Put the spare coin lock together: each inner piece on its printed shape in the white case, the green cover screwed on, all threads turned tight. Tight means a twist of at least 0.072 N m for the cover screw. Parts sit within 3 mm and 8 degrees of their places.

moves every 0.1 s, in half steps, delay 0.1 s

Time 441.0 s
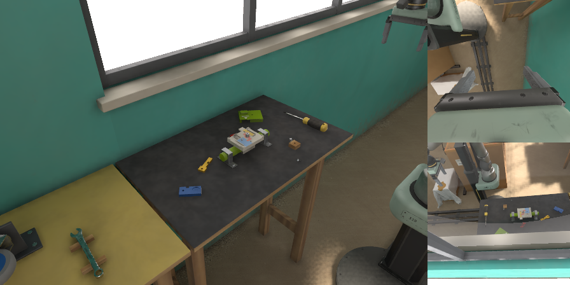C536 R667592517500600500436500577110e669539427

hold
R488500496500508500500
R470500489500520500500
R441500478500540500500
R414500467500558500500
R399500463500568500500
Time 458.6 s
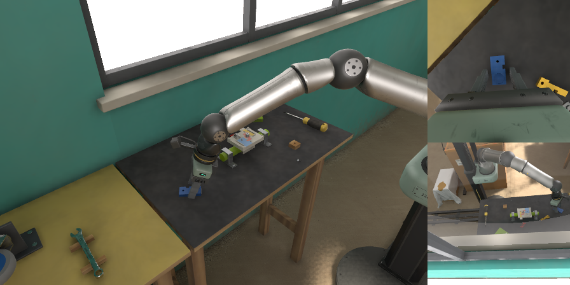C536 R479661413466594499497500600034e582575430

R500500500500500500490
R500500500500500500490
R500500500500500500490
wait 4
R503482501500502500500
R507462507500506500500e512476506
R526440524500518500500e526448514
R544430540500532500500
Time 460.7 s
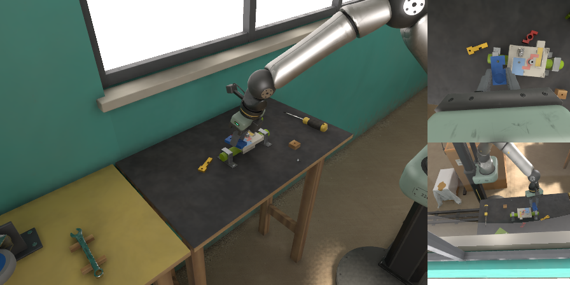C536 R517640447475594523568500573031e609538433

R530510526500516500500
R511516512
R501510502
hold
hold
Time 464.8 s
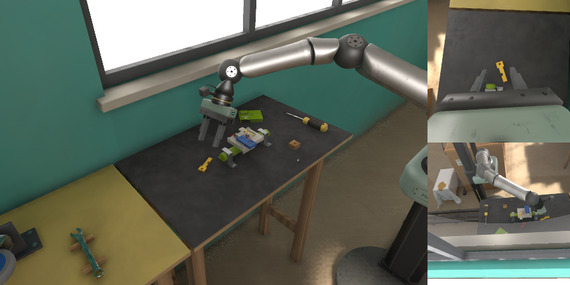C536 R491640443469585458420501560050e601578470

R488554494498476504500
R497552499e488540501
R498538501
R498520501500500500500
hold
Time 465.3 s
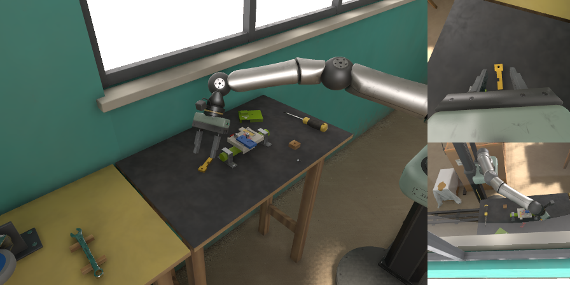C536 R488651442475584451411500546050e593593465

hold
hold
hold
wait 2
R498512494
R497524488
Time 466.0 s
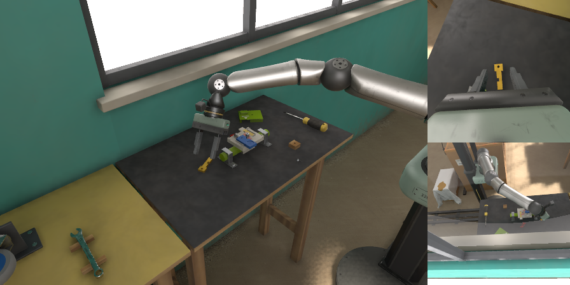C536 R488652442475584451411500545050e593594465

R492536481
R490540478
R491534480
R492520488
R497508495
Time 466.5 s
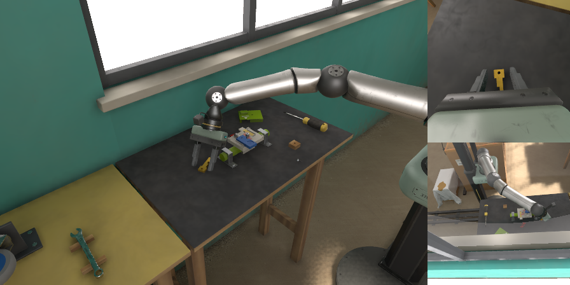C536 R486660437475584451411500545050e590598463

hold
hold
R501500502502500499460
R500502500502500499460
R500500500500500500465
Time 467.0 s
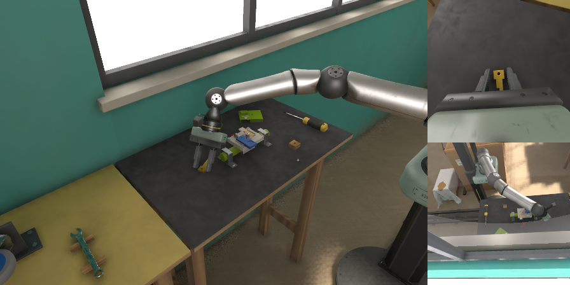C536 R486661437475584452411500545023e590599462

hold
hold
hold
R501482502500504500500
R505460507500512500500
R513438523500538500500
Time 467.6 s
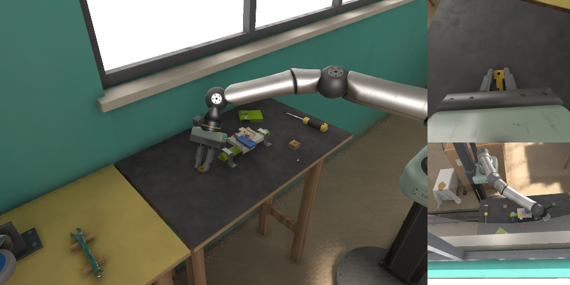C536 R486660437475584452411500546023e590598462

R524428539500566500500
R537428550500580500500e583368540
R542436554500584500500
R546452560499588498500
R552468566499592498500
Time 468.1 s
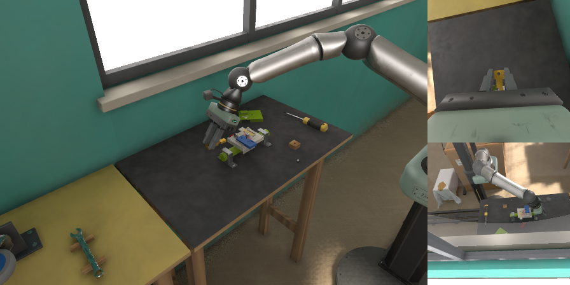C536 R493642448452584475453499588023e608568471

R560484573500596500500
R567494580502600499500
R571496582502602499500
R572496579500600500500e484462385
R560504566500582500500
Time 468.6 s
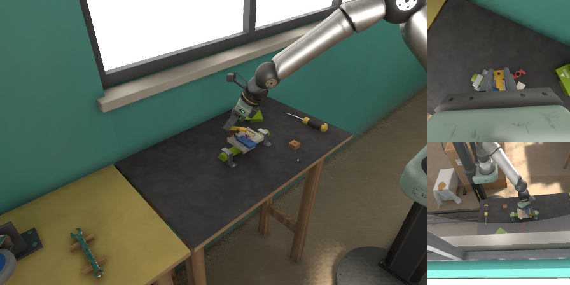C536 R510638468450584522540500592023e613538442

R543518545502558499500
R522528521502532499500
R506528505
R500518500
hold
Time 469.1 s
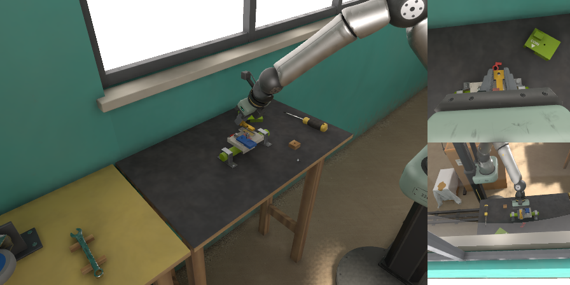C536 R520642479465584542577501564023e608538429

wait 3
R500500500
hold
hold
R500506500499500498500
R500512500
R500514500
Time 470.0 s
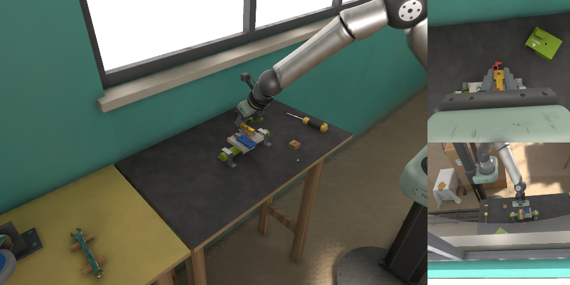C536 R520643479465584542577500564023e608538430

R499512498
R501508497
R503504498
R503500498
hold
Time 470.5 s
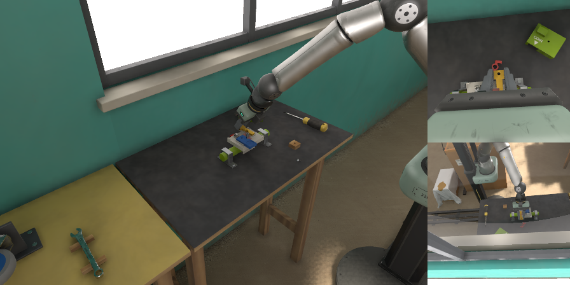C536 R520646478465584541577500564023e606539429

hold
R500500500500500500510
hold
hold
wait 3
R500490500500498500500
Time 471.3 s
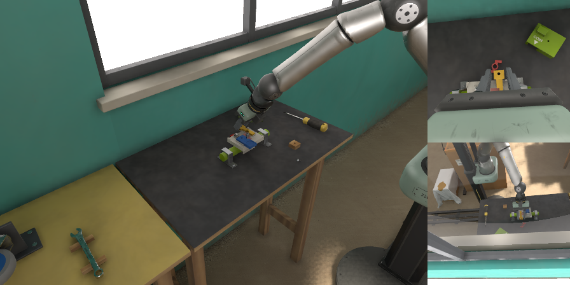C536 R520646478465584541577500564033e606539429

R502476499499496498500
R508472494498478497516
R516482484495452493500
R518490480492436488500
R509498484489434481500
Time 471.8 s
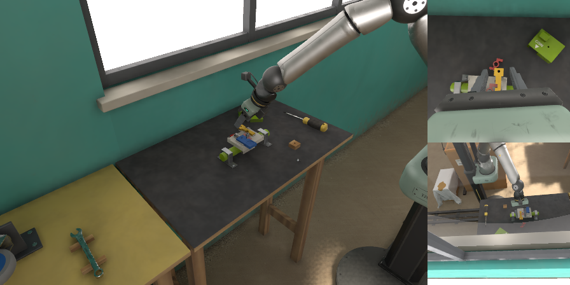C536 R522641476461586533564499577049e613535435

R496500491487436475500e531540619
R485502496487436463500
R474502508490434451500
R466506511494438448500
R469506514500450454500
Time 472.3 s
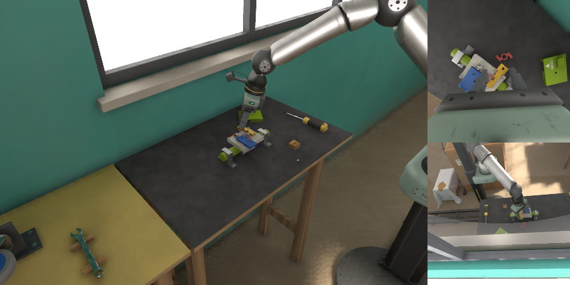C536 R520641475478598503507498600049e616548462

R472504516505460458500
R474510515509462460500
R480530514511458463500
R486542512513456469500
R494540509511470480500
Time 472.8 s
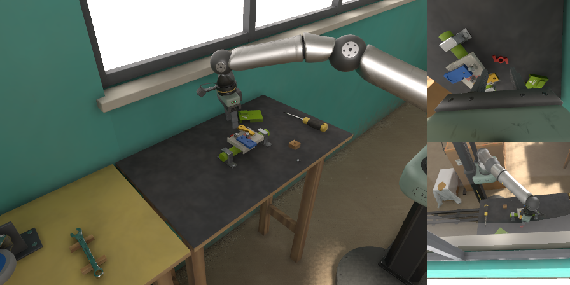C536 R513644479517598506465501594049e591577455

R498528504
R499512503502498499500
hold
hold
hold
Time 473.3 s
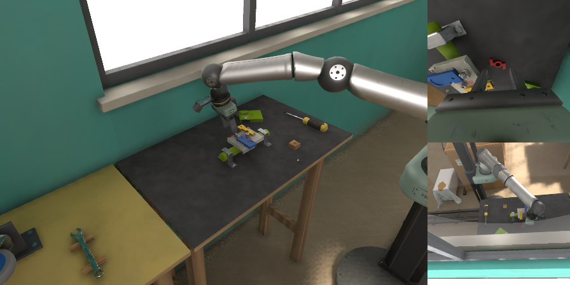C536 R512651480524596513452501588049e585587450

hold
hold
R500500500
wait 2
R503512501
R504524499502498499500
R508538502
R511544505
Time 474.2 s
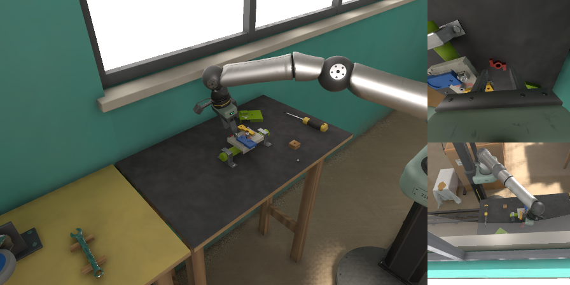C536 R513653480525596513452500588049e586587451

R509534506
R504520502
R503510501
hold
hold
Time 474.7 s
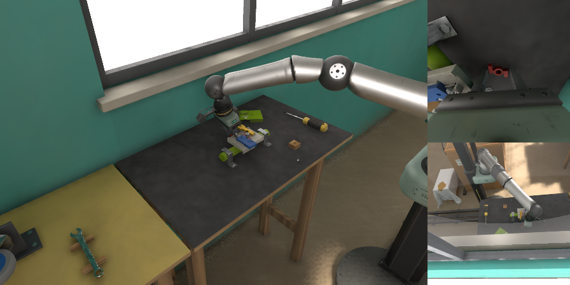C536 R515661481525596514452500588049e587587453

R499500498501500502460
R500500500501500502460
R500500500500500500460
hold
hold
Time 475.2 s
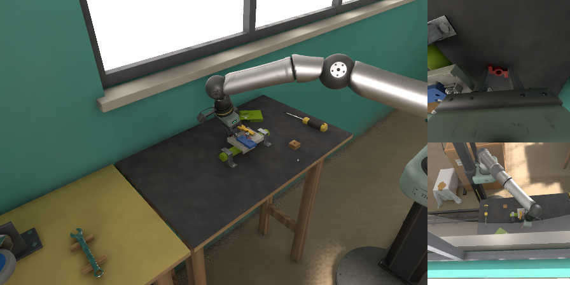C536 R515661481524596514452499588041e587587453

hold
R493494497
R487484492
R487458492
R491428494
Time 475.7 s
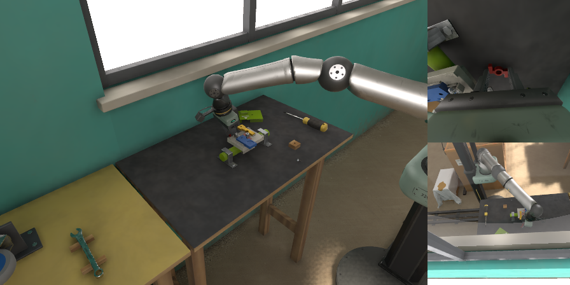C536 R513659480524596514452500588041e586588451

R501410494
R511414488500496500500
R527446472500490500500e536420517
R540480456499484498500
R547496448499482498500
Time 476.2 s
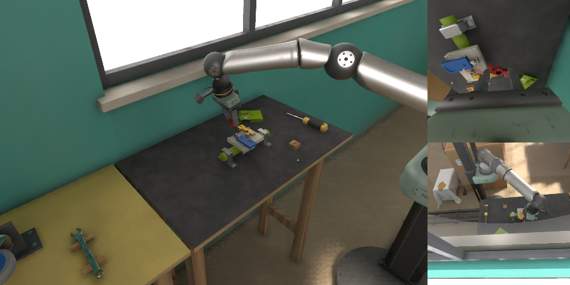C536 R515640476523596515449499586041e590575451

R547500448500482500500
R541504457500484500500
R525510473497490499500
R508514487
R502510496
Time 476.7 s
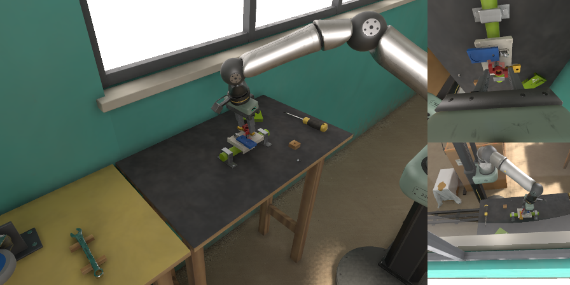C536 R526641465521596518436500577041e600558452

hold
hold
hold
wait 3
R500504500
R499506498500498500500
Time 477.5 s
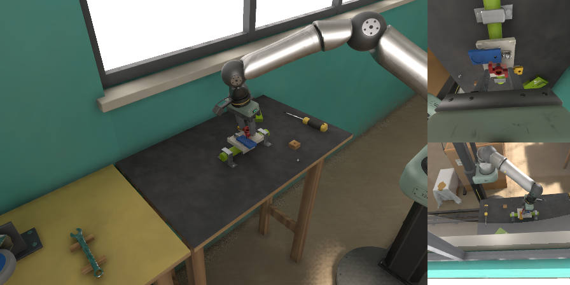C536 R526642464521596517436500577041e600558452

R499508498
R500508500
R500506500
hold
hold
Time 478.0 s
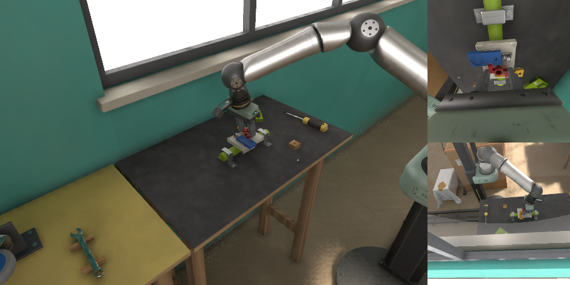C536 R526644464521596518436500577041e599559452

hold
R500510500
R500516500500500500510
R500512500
hold
hold
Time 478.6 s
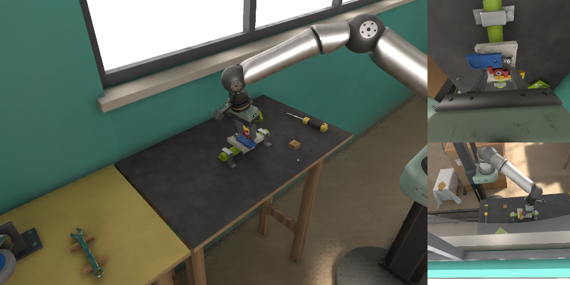C536 R526646464521596518436500577051e599560452

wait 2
R500498500
R501484502
R503468508501504502500
R509460530498514504500e521486517
R517462556493522507495e531488535
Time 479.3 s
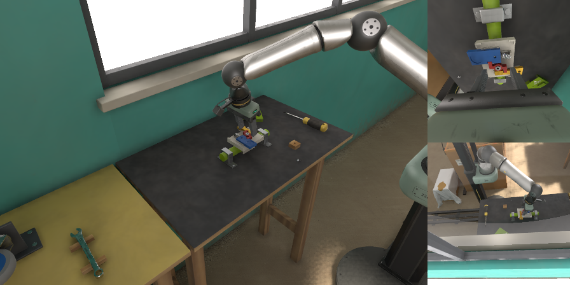C536 R526642465521596517438500578051e600558452

R523478579492528510500e537492543
R525492590494532512500
R524500595494532512500
R527502596495532513500
R527502596495532513500
